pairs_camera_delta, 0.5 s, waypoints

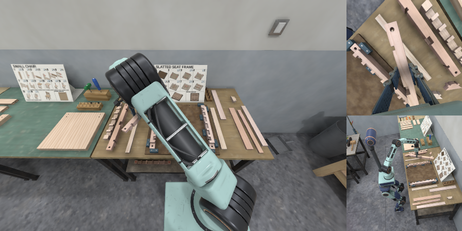R -240 1 763, -1 66 75, -90 -33 28, 31. Base. Head 0 49. Camera 688, 0 -66 -75

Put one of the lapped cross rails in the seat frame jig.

position x=+116 y=-66 z=+58 rotation rx=+0.9 ry=+21.7 rz=+24.8 grip=-9 | base forward=+0 left=+0 turn_left=+0.0 | head pan=+0.0 tilt=-0.1
